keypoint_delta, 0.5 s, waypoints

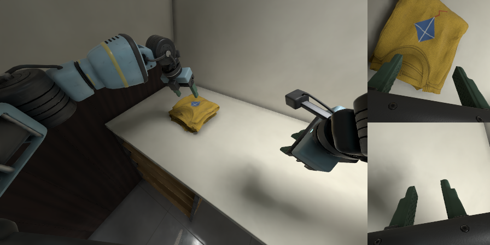R 280 262 184, 24 84 48, 66 -51 55, 36. L 14 289 463, 40 88 26, 85 -24 -47, 77. Base. Head 5 45. Camera 443, 0 71 71, 100 0 0

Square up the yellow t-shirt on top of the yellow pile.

R500500500 L472526486516463542557488486 B500500500 E500500
